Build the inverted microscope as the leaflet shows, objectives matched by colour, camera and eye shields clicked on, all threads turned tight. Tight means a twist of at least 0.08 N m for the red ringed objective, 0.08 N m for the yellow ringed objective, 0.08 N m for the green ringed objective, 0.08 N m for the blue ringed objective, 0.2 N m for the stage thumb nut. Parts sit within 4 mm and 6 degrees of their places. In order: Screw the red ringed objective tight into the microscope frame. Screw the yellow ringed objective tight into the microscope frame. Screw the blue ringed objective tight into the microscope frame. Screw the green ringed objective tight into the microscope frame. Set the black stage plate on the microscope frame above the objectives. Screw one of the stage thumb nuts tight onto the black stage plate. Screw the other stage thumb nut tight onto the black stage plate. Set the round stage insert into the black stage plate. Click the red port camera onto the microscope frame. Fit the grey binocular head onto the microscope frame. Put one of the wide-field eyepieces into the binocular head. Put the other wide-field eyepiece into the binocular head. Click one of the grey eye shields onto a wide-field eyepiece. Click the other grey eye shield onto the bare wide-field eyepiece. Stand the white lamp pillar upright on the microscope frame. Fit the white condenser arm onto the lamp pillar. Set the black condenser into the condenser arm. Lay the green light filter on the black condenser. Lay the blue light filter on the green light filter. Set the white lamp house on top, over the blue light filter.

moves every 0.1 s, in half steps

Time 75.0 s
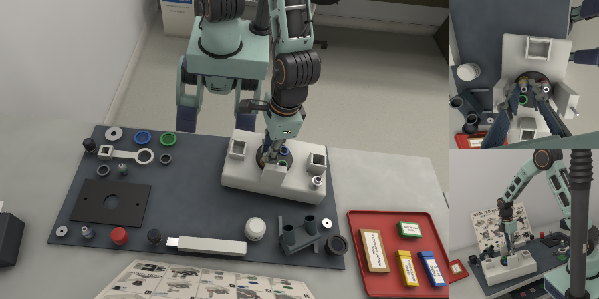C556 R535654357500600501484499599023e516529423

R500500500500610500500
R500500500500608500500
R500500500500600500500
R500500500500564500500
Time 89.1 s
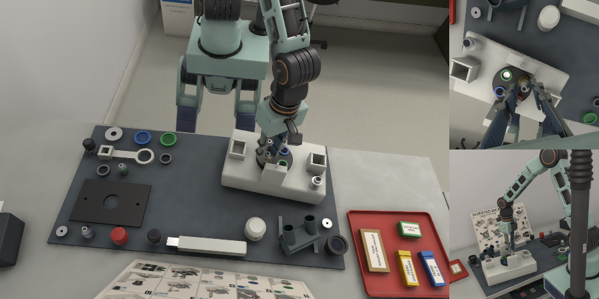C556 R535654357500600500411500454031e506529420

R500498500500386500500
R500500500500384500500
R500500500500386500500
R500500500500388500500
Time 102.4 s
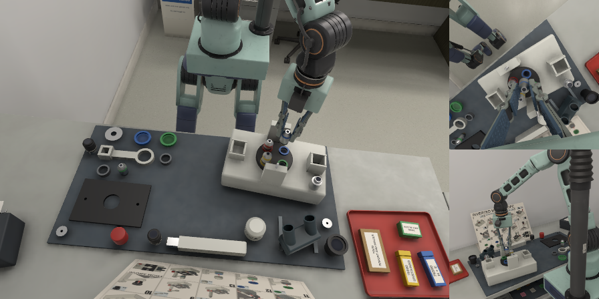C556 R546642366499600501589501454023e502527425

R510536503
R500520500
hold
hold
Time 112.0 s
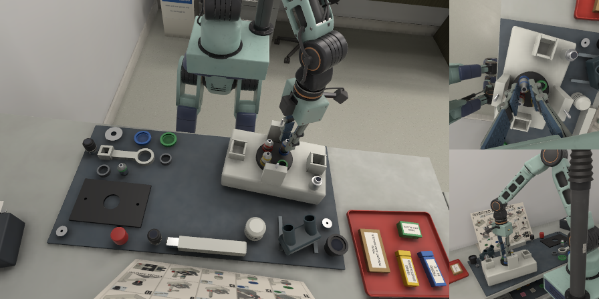C556 R549652367500600501532501405023e508528423

R498500500500606500500
R498500500500608500500
R498500500500608500500
R498500500500608500500
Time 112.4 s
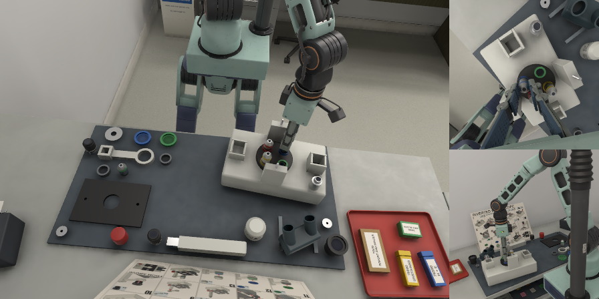C556 R549652367500600500454500411023e512527425

R498500500500608500500
R498500500502606500500
R498500500502606500500
R498500500500608500500
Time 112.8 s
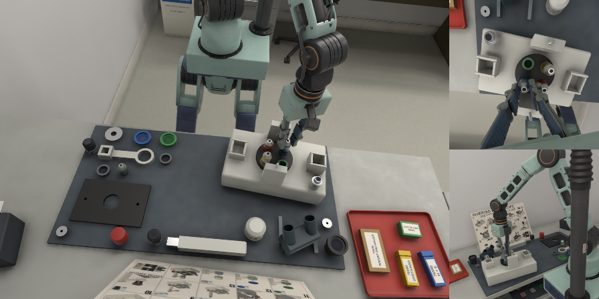C556 R549652367500600501402500482023e515527426

R498500500500606500500
R498500500500606500500
R498500502500606500500
R500500500500606500500
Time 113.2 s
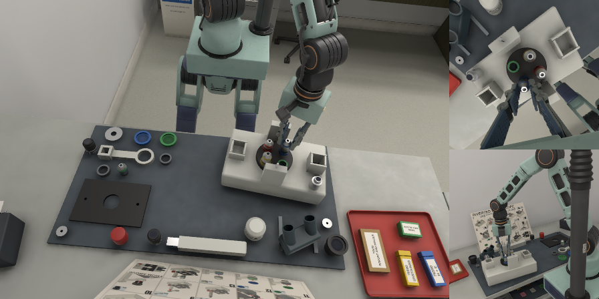C556 R549652367499600501420499560023e518527428

R500500500500606500500
R500500500500608500500
R500500500500606500500
R500500500500604500500
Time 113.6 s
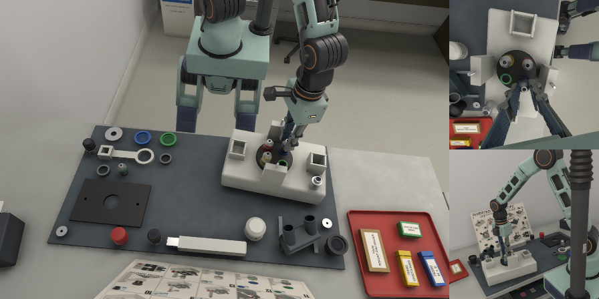C556 R549652367499600501487499599023e521527429

R500500500500582500500
R500500500500538500500
R500500500500510500500
hold
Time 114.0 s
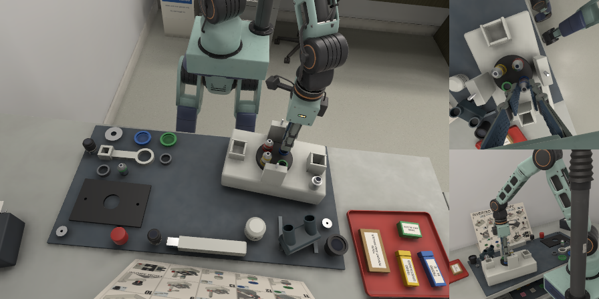C556 R549652367499600501525499597023e523527430

hold
R500500500500500500510
R500500500500500500508
hold
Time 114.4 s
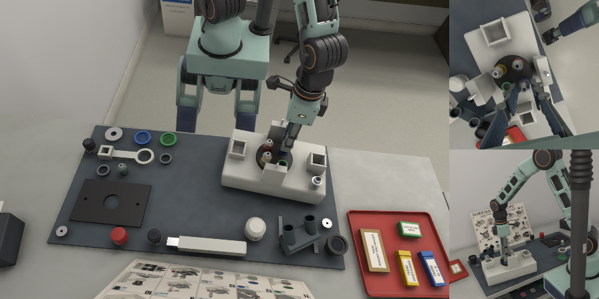C556 R549652367499600501525499597031e523527430

hold
R500500500500474500500
R500498500500432500500
R500498500500404500500
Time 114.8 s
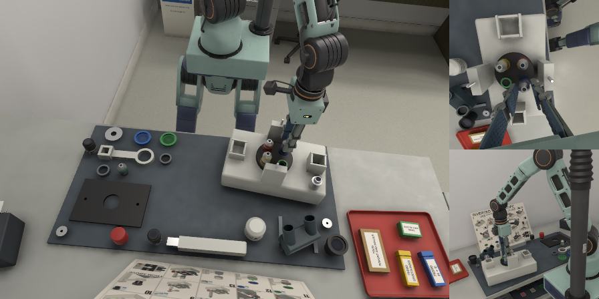C556 R549652367499600501491499600031e522527430

R500500500500396500500
R500500500500394500500
R500500500500394500500
R500500500500394500500
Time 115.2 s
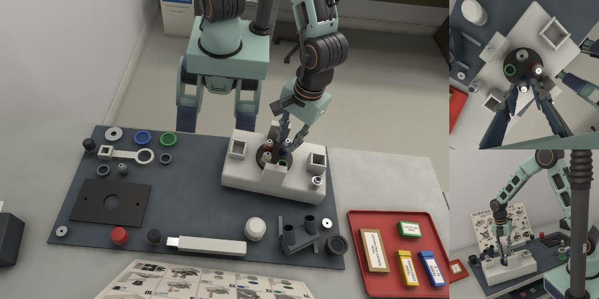C556 R549652367499600500429499570031e519527428

R500500500500394500500
R500500500500394500500
R500500500500394500500
R500500500500394500500
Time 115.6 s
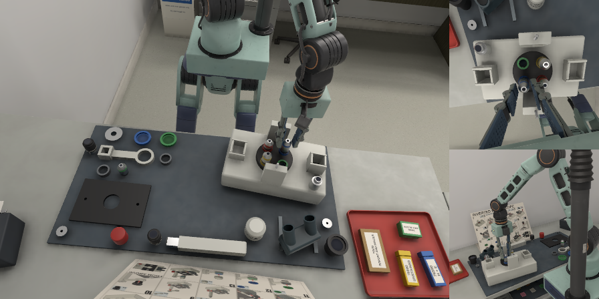C556 R549652367500600500401500487031e516527427

R500500500500392500500
R500500500500396500500
R500500500500396500500
R500500500500396500500
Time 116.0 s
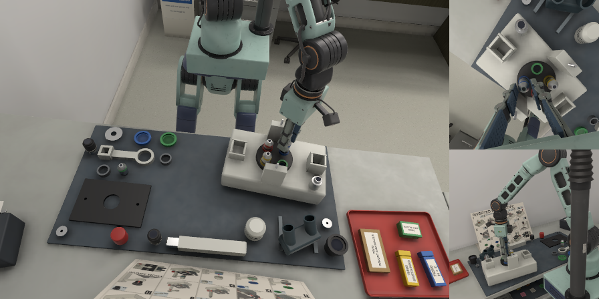C556 R549652367500600500434500425031e512527425

R500500500500396500500
R500500500500394500500
R500500500500396500500
R500500500500396502500
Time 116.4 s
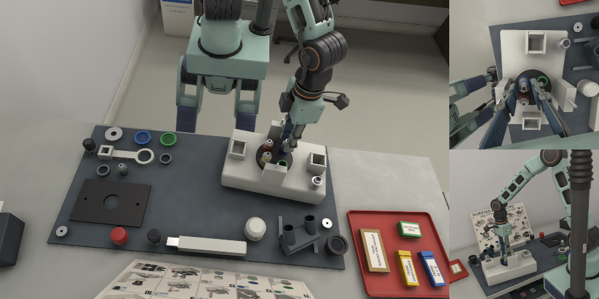C556 R549652367500600501518501402031e509528423

R500500500500396500500
R500500500500394500500
R498500500500394500500
R500500500500396500500
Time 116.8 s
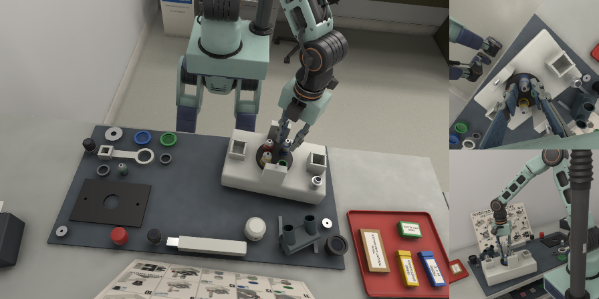C556 R549652367500600501583501444031e505529421

R500500500500394500500
R500500500500418500488
R500500500500460500500
hold
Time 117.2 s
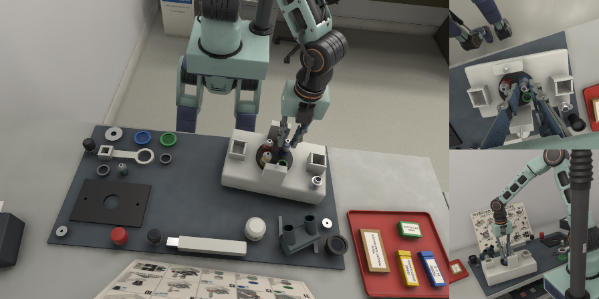C556 R549651367499600501599501489024e502530419

hold
hold
R498500500500500500495
R498500500500524500500
R498500500500568500500
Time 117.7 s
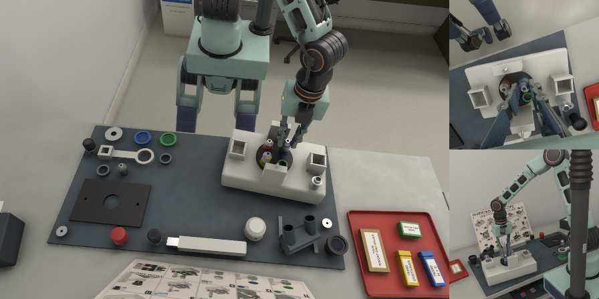C556 R549652367500600501599501486023e502530419

R498502500500596500500
R498502500500604500500
R498502500500608500500
R498502500500606500500
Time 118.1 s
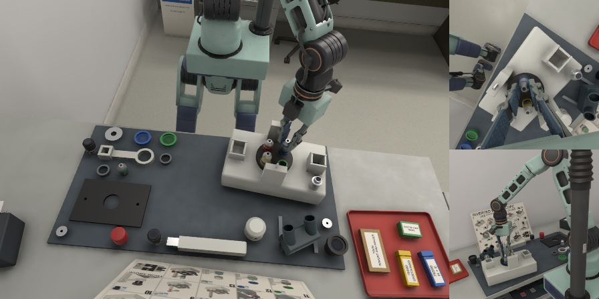C556 R549652367500600501566501425023e506528422

R500502500500606500500
R500502500500606500500
R500502500500604500500
R500502500500606500500
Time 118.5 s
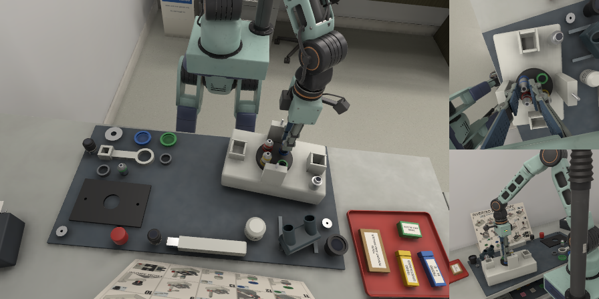C556 R549652367500600501492501400023e510528424

R500502500500606500500
R500502500500606500500
R500502500500606500500
R500502500500604500500
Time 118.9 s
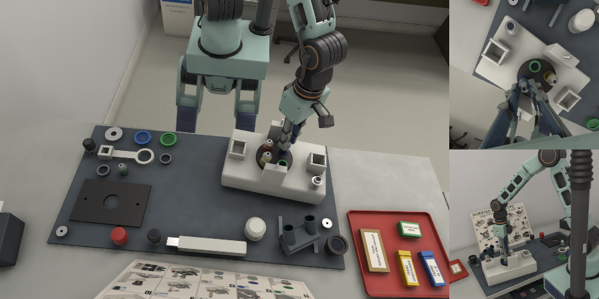C556 R549652367500600500416500446023e514527426

R500502500500604500500
R498502500500606500500
R498502500500608500500
R498502500500604500500
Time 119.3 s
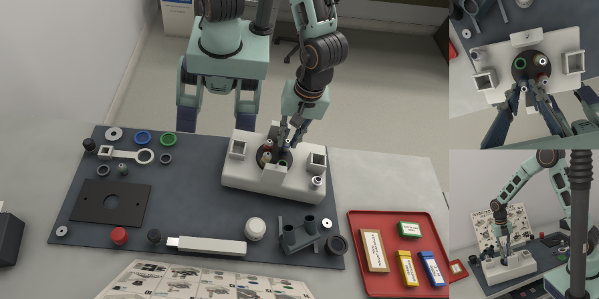C556 R549652367499600500403499523023e517527427

R498502500500606500500
R498502500500606500500
R498502500500606500500
R498502500500606500500
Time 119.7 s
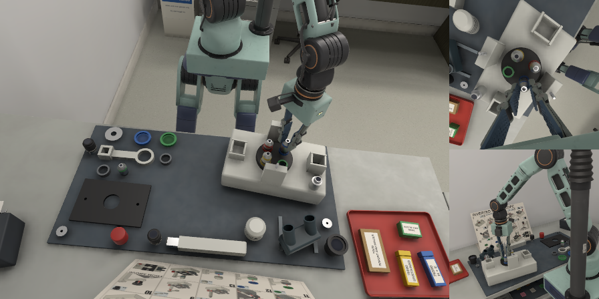C556 R549652367499600501450499586023e520527429

R498502500500604500500
R498500500500606500500
R498500500500584500500
R498500500500542500500
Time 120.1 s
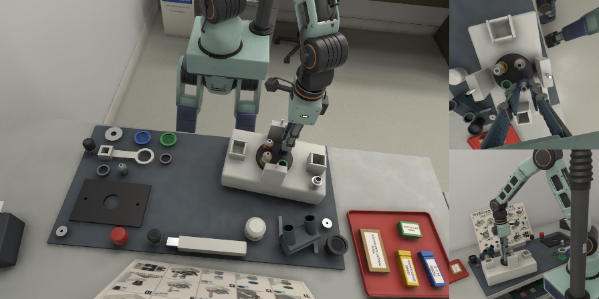C556 R549652367500600501520499598023e522527430

hold
hold
R498500500500498500510
R498500500500498500508
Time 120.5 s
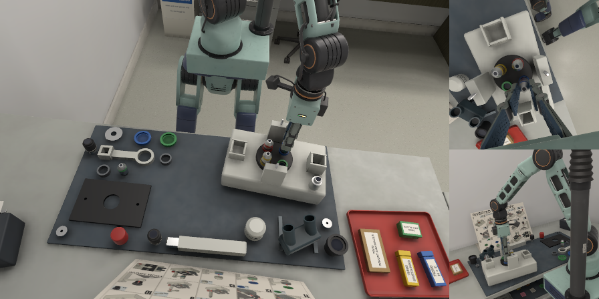C556 R549652367500600501525499597023e523527430

R500500500
hold
R502500500500492500500
R500500500500452500500
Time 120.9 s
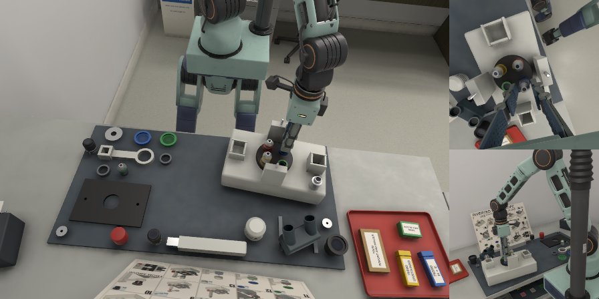C556 R549652367500600501524499597031e522527430

R500500500500408500500
R500498500500388500500
R500498500500384500500
R500500500500386500500
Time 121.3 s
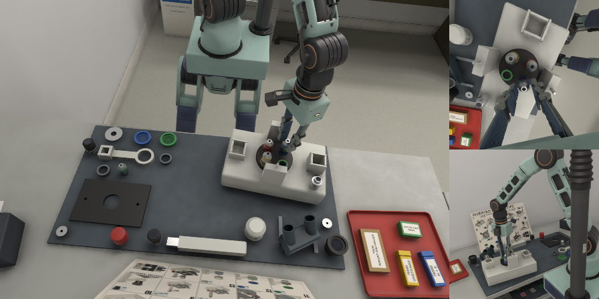C556 R549651367499600501457499590031e519527429

R500500500500384500500
R500500500500386500500
R500500500500386500500
R500500500500384500500
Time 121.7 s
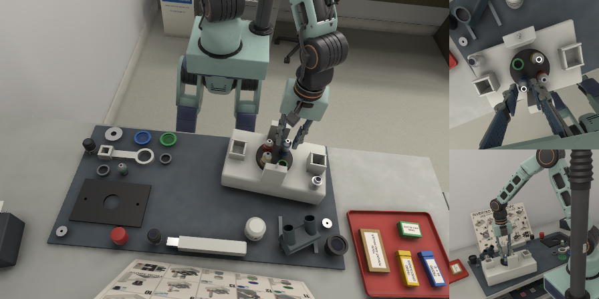C556 R549651367500600500401499514031e516527427

R500500500500384500500
R500500500500384500500
R500500500500386500500
R500500500500386500500
